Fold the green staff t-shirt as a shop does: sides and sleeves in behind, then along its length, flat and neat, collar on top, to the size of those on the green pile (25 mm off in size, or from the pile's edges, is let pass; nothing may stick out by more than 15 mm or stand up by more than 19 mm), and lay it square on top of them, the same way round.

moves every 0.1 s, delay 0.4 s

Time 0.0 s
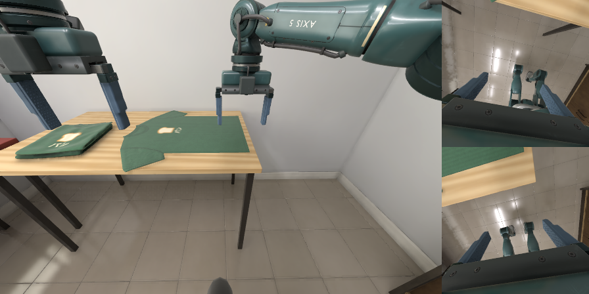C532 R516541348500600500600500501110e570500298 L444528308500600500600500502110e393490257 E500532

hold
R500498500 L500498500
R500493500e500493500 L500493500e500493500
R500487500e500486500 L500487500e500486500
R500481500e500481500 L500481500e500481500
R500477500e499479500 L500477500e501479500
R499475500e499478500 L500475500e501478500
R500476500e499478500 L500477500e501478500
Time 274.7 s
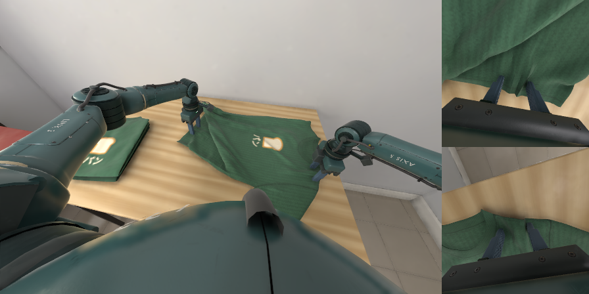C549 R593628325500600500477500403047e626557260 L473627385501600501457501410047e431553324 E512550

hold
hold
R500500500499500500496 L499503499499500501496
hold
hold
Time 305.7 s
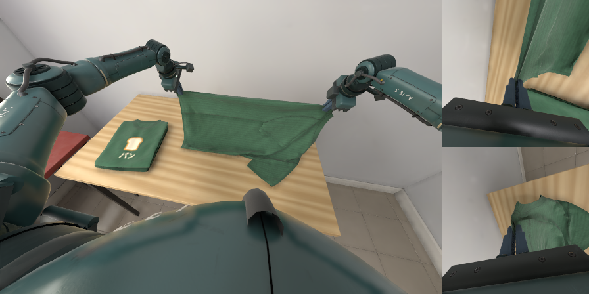C550 R610591380509588546482547413004e613544281 L458592412510588546482547414004e416540320 E512550

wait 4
R501500502501500499500 L500500502501500500500
R501500504502500499500 L500499504502500500500
R501500506 L501499506502500500500
R502499507502500500500 L501499508502500500500
R502498508503500499500 L501499509503500500500
R502498509503500499500 L501498509503500500500
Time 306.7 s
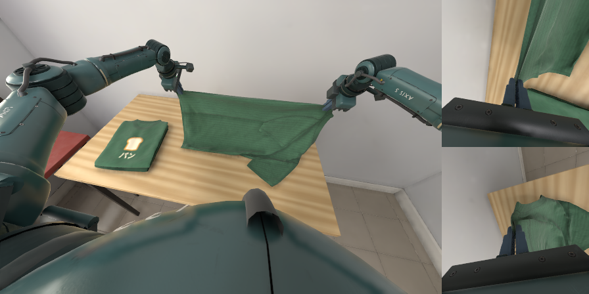C550 R610591381510588546482547414004e613544281 L458591412510588546482548414004e416540320 E512550

R502498510503500499500 L501498510503500499500e507496504
R503499510503500499500 L501499510503500499500e506498502
R503499509503500499500 L502498509503500500500
R502499507 L501499507503500500500
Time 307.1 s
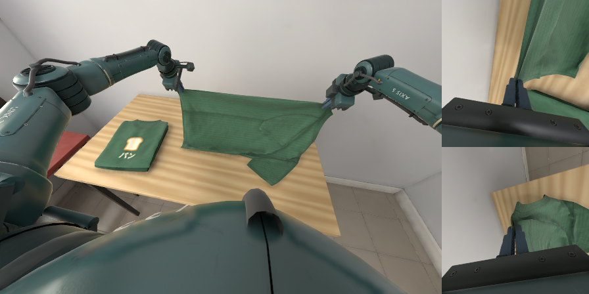C550 R610591383510587549482550415004e612544282 L459591415510587549482550415004e418541321 E512550

R501499506502500500500 L500499506
R501498505502500500500 L500499505502499500500
L501499503
hold
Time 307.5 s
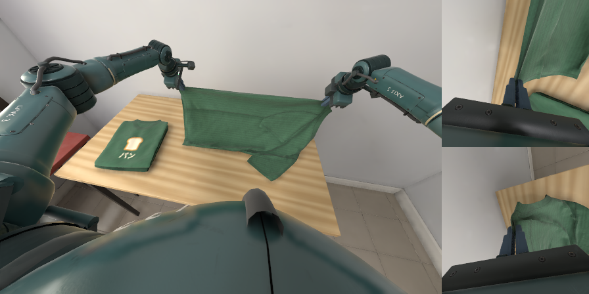C550 R611590388511584553483554418004e610545284 L460591419511584553483554418004e421540322 E512550

hold
hold
hold
hold
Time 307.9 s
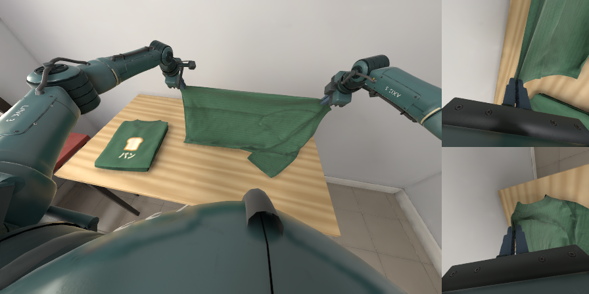C550 R611590390511583555483556419004e608545285 L460590421511583555483556419004e422541322 E512550

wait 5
R500501497 L499501497500500500500
R499502493 L498502493
R498502491 L498502491
R498502490499500500500 L498502490499500500500
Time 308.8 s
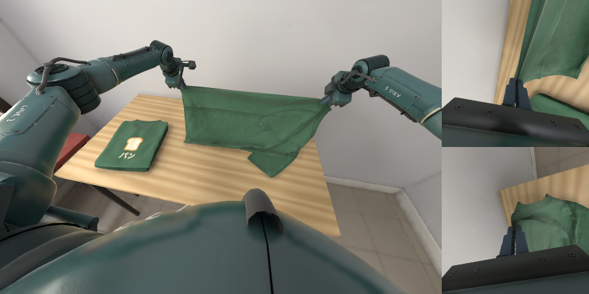C550 R611590390511583555483556419004e608545285 L460590421511583555483556419004e422541322 E512550

R498503488 L498503489
R498504487 L497504488499500500500
R498505486499500500500 L497505487
R497505486 L497505486499500501500
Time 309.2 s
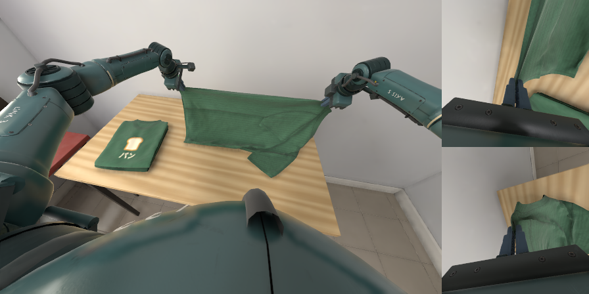C549 R611591387511583555483556419004e611545283 L460591418511583555483556419004e419541321 E512550

R497506486499500500500 L497506485
R497507485498500500500 L497507485499500500500
R497508484 L496508485499500500500
R497509484e509498490 L497509485499500500500
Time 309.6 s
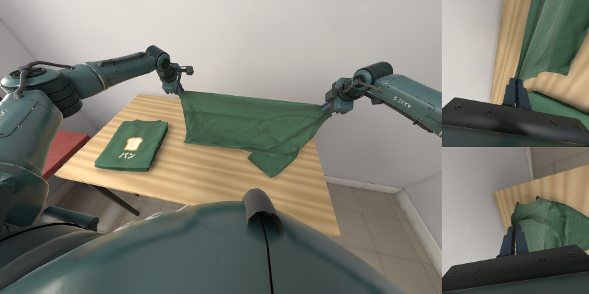C550 R610593382511584553483554418004e615546279 L459593413511584554483555418004e413541319 E512550

R498511484e509500489 L497511485e490499494
R497511485499500501500 L496513485499500501500
R496514484 L496513485
R497515484 L496515485
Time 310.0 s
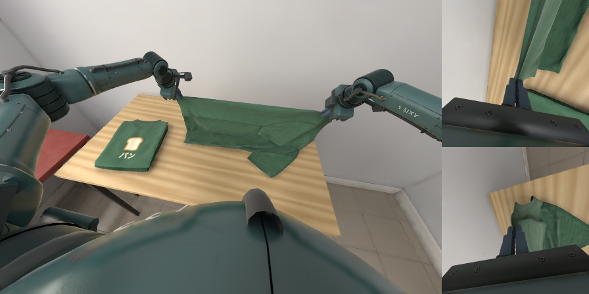C550 R608596375511585552483553417004e619547274 L457596406511585552483553417004e408541316 E512550

R497517484499500500500 L497517484499500500500
R497518485 L497518484
R497518485499500500500 L496519485
R497518484 L496518485499500501500
